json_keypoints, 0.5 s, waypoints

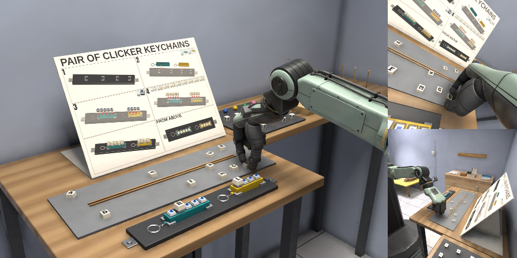R 585 58 25, 0 0 -100, 99 -12 0, 11, tips 20 35 149, 21 77 150, 8 53 90, -13 49 80. Base. Camera -148 647 486, 80 -47 -38, -51 -86 0
{"arm": {"points": [585.7, 58.7, 145.4, 570.0, 60.2, 25.4, 600.8, 56.5, 25.3], "thumb": [19.8, 34.7, 148.9], "index": [20.7, 77.1, 149.7], "middle": [7.8, 52.6, 89.8], "ring": [-13.1, 48.5, 79.5]}, "base": [0.0, 0.0, 0.000]}

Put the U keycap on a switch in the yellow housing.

{"arm": {"points": [585.5, 58.7, 143.7, 574.0, 59.7, 23.7, 596.6, 56.9, 23.7], "thumb": [18.9, 40.8, 148.9], "index": [21.2, 73.0, 150.4], "middle": [7.8, 52.5, 89.7], "ring": [-13.1, 48.8, 79.0]}, "base": [0.1, 0.0, 0.000]}
